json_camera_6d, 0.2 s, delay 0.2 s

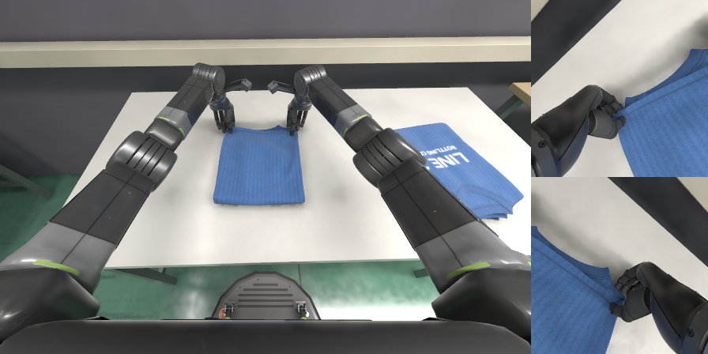R 98 -179 741, -5 79 62, -1 -62 79, 27, tips 15 26 125, 21 68 125, 4 68 125, -12 65 122, -28 69 109. L -132 -176 740, 6 82 57, 1 57 -82, 0, tips 16 -45 121, 21 -59 125, 4 -56 125, -12 -53 122, -27 -55 109. Base. Head 0 52. Camera 535, 0 -56 -83
{"right": {"position": [0.098, -0.179, 0.741], "rotation": [-0.999, -0.036, -0.038, -0.007, -0.617, 0.787], "gripper": 0.027, "thumb": [0.015, 0.026, 0.125], "index": [0.021, 0.068, 0.125], "middle": [0.004, 0.068, 0.125], "ring": [-0.012, 0.065, 0.122], "little": [-0.028, 0.069, 0.109]}, "left": {"position": [-0.132, -0.176, 0.740], "rotation": [0.998, -0.052, -0.028, 0.007, 0.570, -0.822], "gripper": 0.000, "thumb": [0.016, -0.045, 0.121], "index": [0.021, -0.059, 0.125], "middle": [0.004, -0.056, 0.125], "ring": [-0.012, -0.053, 0.122], "little": [-0.027, -0.055, 0.109]}, "base": [0.000, 0.000, 0.000], "head": [0.002, 0.906]}

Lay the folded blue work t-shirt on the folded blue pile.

{"right": {"position": [0.098, -0.173, 0.738], "rotation": [-0.999, -0.039, -0.036, -0.007, -0.577, 0.817], "gripper": 0.013, "thumb": [0.015, 0.033, 0.124], "index": [0.021, 0.061, 0.126], "middle": [0.004, 0.062, 0.125], "ring": [-0.012, 0.055, 0.122], "little": [-0.028, 0.060, 0.109]}, "left": {"position": [-0.131, -0.173, 0.740], "rotation": [0.998, -0.053, -0.027, 0.007, 0.557, -0.830], "gripper": 0.000, "thumb": [0.021, -0.077, 0.102], "index": [0.019, -0.034, 0.115], "middle": [0.005, -0.045, 0.119], "ring": [-0.012, -0.052, 0.122], "little": [-0.027, -0.054, 0.109]}, "base": [0.000, 0.000, 0.000], "head": [0.002, 0.905]}
